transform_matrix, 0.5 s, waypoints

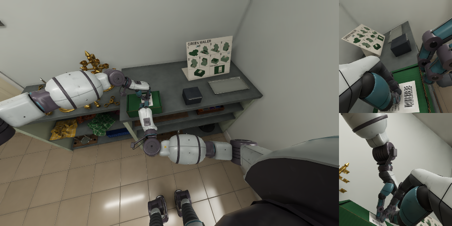R 578 25 140, 88 -8 -47, 47 -4 88, 16, tips 21 40 153, 30 76 155, 6 76 155. L 690 16 98, 0 -5 -100, -29 96 -5, 0, tips 21 -52 152, 30 -65 155, 6 -62 154. Base. Camera 145 -17 693, 54 -13 -83, -24 -97 0
right matrix: 0.086 0.473 0.877 0.578 0.996 -0.036 -0.078 0.025 -0.005 0.881 -0.474 0.140; gripper: 0.016; thumb: 0.021 0.040 0.153; index: 0.030 0.076 0.155; middle: 0.006 0.076 0.155
left matrix: -0.957 -0.291 0.004 0.690 -0.291 0.955 -0.053 0.016 0.011 -0.052 -0.999 0.098; gripper: 0.000; thumb: 0.021 -0.052 0.152; index: 0.030 -0.065 0.155; middle: 0.006 -0.062 0.154
base: 0.000 0.000 0.000

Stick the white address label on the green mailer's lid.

right matrix: 0.087 0.473 0.877 0.578 0.996 -0.037 -0.079 0.024 -0.005 0.880 -0.475 0.139; index: 0.030 0.075 0.155
left matrix: -0.957 -0.291 0.002 0.671 -0.291 0.955 -0.054 0.017 0.014 -0.052 -0.999 0.109; thumb: 0.022 -0.057 0.150; index: 0.030 -0.059 0.153; middle: 0.006 -0.061 0.154
